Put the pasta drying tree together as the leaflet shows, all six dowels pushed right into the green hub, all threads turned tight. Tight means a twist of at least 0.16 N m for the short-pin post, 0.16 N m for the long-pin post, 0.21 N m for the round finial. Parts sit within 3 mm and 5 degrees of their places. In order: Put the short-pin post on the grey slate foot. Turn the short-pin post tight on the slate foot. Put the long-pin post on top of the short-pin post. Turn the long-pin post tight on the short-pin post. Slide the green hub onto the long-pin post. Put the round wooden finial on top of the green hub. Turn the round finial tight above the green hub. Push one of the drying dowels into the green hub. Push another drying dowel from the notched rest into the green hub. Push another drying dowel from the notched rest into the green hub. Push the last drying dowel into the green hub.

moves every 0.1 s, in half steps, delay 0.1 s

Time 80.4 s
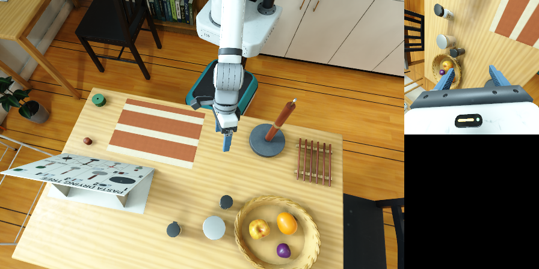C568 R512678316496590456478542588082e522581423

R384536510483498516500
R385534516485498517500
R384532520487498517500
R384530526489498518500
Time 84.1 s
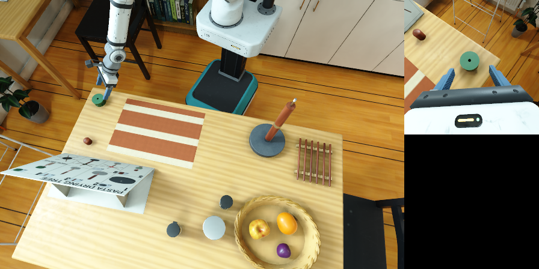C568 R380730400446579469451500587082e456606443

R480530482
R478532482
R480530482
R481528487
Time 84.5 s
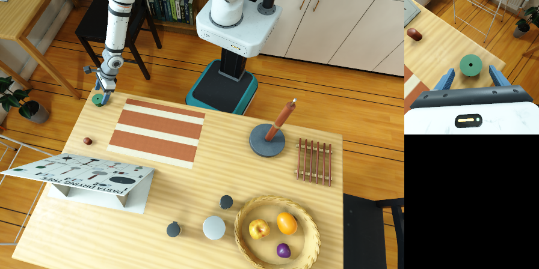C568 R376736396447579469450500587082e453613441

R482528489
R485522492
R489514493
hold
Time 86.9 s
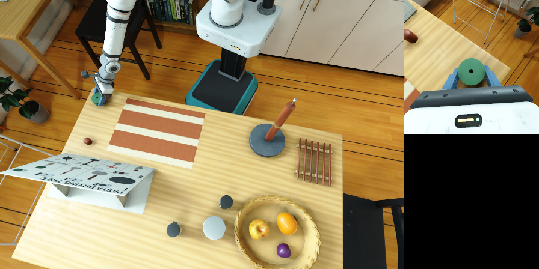C568 R373736395446579469450500587056e452615440

R530426470500492500500
R546430441500488500500
R558440418500484500500
R564450411500482500500
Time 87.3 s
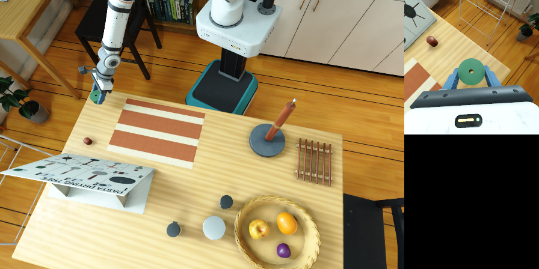C568 R381723385449579465444500583056e460605438

R568454410500482500500
R574454409500482500500
R578452412500482500500
R581454417500482500500
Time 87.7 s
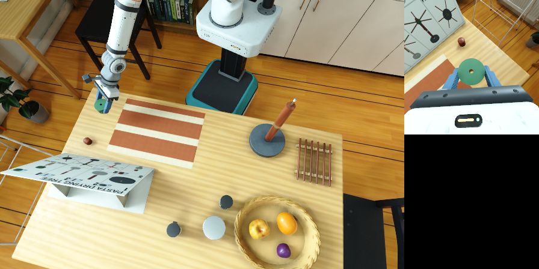C568 R395713367453579459434500575056e469599433

R582454420500482500500
R586454421500482500500
R589454424500482500500
R592454428500482500500
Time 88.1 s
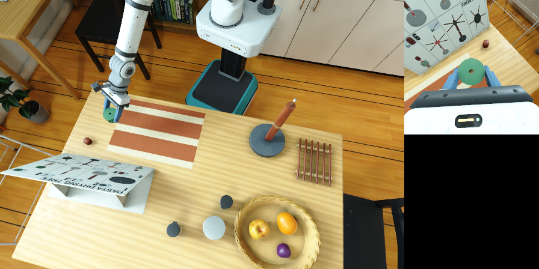C568 R411704352459579454425500567056e479593429

R595456433500482500500
R597454436500482500500
R600456441500482500500
R601454445500480500500
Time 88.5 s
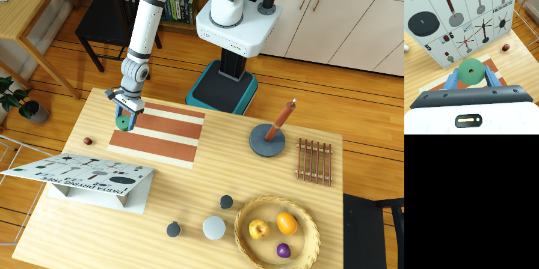C568 R430695339465579449418500557056e490588427

R603456450500480500500
R605454452500482498500
R608454455500482498500
R609454459500480500500
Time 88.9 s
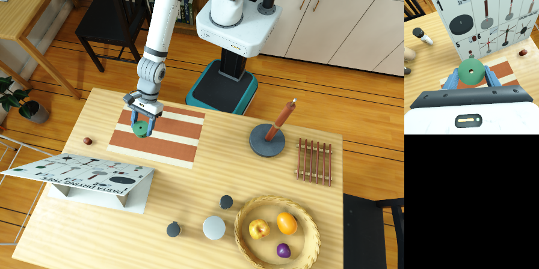C568 R451687329472579445411500546056e500583427

R610456466498480500500
R609456470498482500500
R610456474500482500500
R613456479500480500500
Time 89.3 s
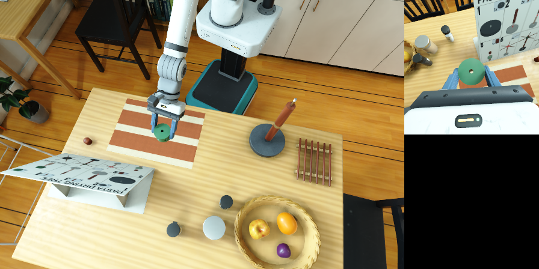C568 R473678322479578442406500534056e510578429

R615456484500480498500
R615456488500480498500
R615456492500480500500
R615456494500480500500
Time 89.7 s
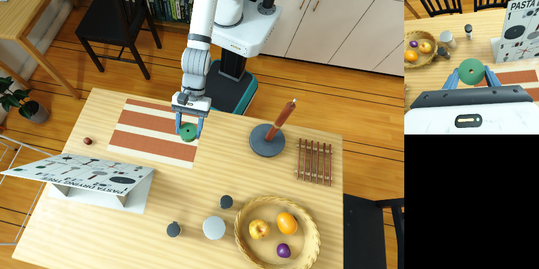C568 R495669320487579440402500521056e519574433

R615456500500480500500
R614456504500480500500
R615458510500480500500
R613458516500480498500
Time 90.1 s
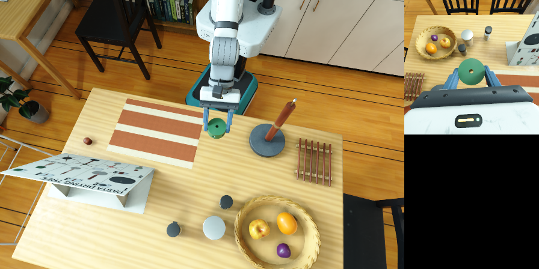C568 R518661320495579438400500507056e527570438

R612458520500480498500
R612458524500480498500
R612458530500480500500
R611458534500480500500
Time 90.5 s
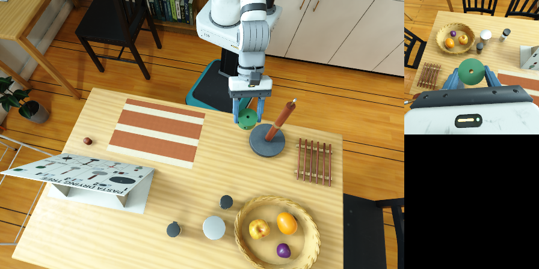C568 R541652325504579438400500494056e533567445

R608458540500480500500
R605460541500480498500
R598462543500480498500
R588468543500482500500
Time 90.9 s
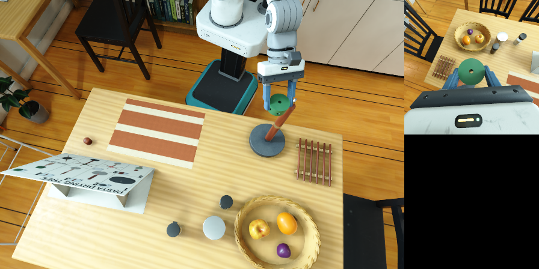C568 R562644333512579439402500480056e537564453

R569482536500484500500
R550498529500488500500
R529510516
R511516507
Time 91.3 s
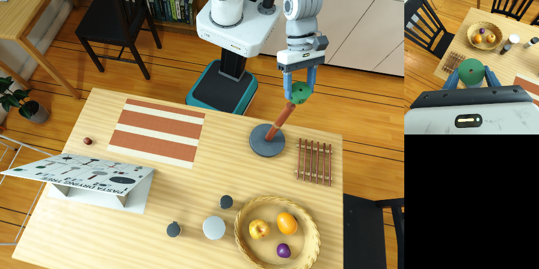C568 R573643338517579440404500473056e539563457

hold
hold
R500498500
hold
hold
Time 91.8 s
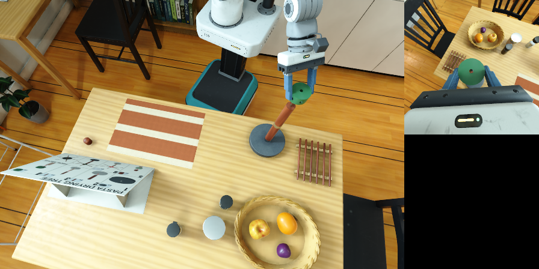C568 R573644339517579441404500472056e539563456

hold
R500506502
R500512502
R500516500
R500514500
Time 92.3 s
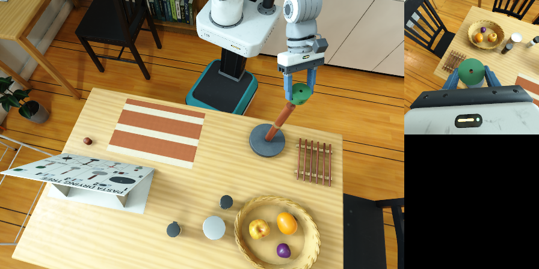C568 R573646339517579440404500472056e539563455

hold
hold
hold
R500500500
R500504500
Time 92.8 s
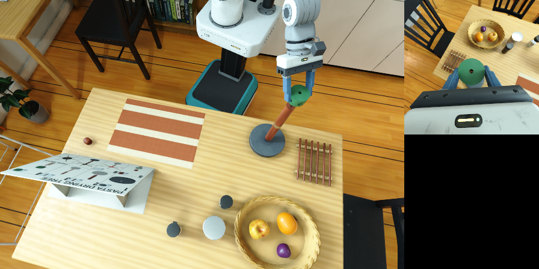C568 R573647339517579441404500472056e539563455

R500508502
R500510502
R500512500
R500512500
